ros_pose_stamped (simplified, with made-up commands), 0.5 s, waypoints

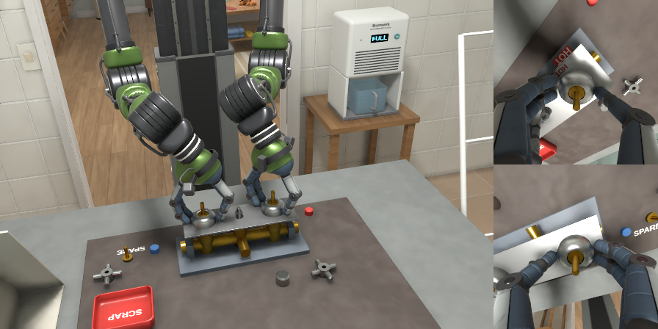R 575 -77 117, -1 0 -100, -28 -96 1, 52, tips 0 -35 145, 12 34 147, -12 33 146. L 575 72 118, -1 -1 -100, 76 65 -2, 52, tips 0 35 145, 12 -34 147, -12 -34 146. Base. Camera 1346 -132 693, -84 17 -51, 22 98 -4
right_pose: {position: {x: 0.5753, y: -0.0767, z: 0.1172}, orientation: {x: 0.990, y: -0.140, z: -0.003, w: 0.003}}
right_gripper: {position: 0.0519}
right_thumb: {thumb_x: 0.0000, thumb_y: -0.0353, thumb_z: 0.1449}
right_index: {index_x: 0.0115, index_y: 0.0340, index_z: 0.1467}
right_middle: {middle_x: -0.0115, middle_y: 0.0334, middle_z: 0.1462}
left_pose: {position: {x: 0.5755, y: 0.0720, z: 0.1175}, orientation: {x: -0.416, y: -0.909, z: 0.007, w: 0.005}}
left_gripper: {position: 0.0520}
left_thumb: {thumb_x: 0.0000, thumb_y: 0.0355, thumb_z: 0.1453}
left_index: {index_x: 0.0115, index_y: -0.0337, index_z: 0.1465}
left_middle: {middle_x: -0.0115, middle_y: -0.0337, middle_z: 0.1464}
base: {forward: 0.0000, left: 0.0000, turn_left: 0.000}

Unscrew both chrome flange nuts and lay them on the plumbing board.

right_pose: {position: {x: 0.5760, y: -0.0756, z: 0.1177}, orientation: {x: 0.850, y: -0.526, z: 0.002, w: -0.004}}
right_gripper: {position: 0.0429}
right_thumb: {thumb_x: 0.0000, thumb_y: -0.0301, thumb_z: 0.1451}
right_index: {index_x: 0.0115, index_y: 0.0293, index_z: 0.1467}
right_middle: {middle_x: -0.0115, middle_y: 0.0293, middle_z: 0.1462}
left_pose: {position: {x: 0.5766, y: 0.0732, z: 0.1173}, orientation: {x: -0.749, y: -0.662, z: 0.003, w: -0.004}}
left_gripper: {position: 0.0429}
left_thumb: {thumb_x: 0.0000, thumb_y: 0.0305, thumb_z: 0.1453}
left_index: {index_x: 0.0115, index_y: -0.0304, index_z: 0.1465}
left_middle: {middle_x: -0.0115, middle_y: -0.0301, middle_z: 0.1464}
base: {forward: -0.0003, left: 0.0006, turn_left: 0.000}
